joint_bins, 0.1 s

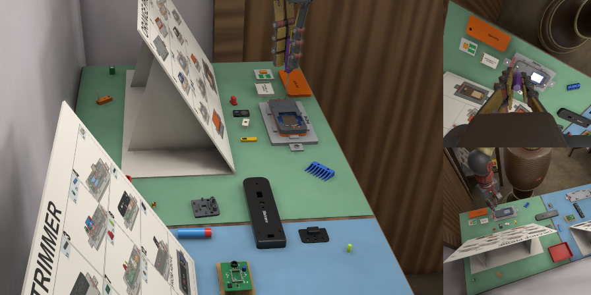R joints 55 16 32 95 0 37 108, 338 -444 918, 0 0 -100, -28 96 0, 14. Torso joints 243. Base. Camera 839 571 1418, -29 -80 -53, -94 33 2

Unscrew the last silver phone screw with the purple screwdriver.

128 128 128 128 128 128 128 10 128 128 128 128
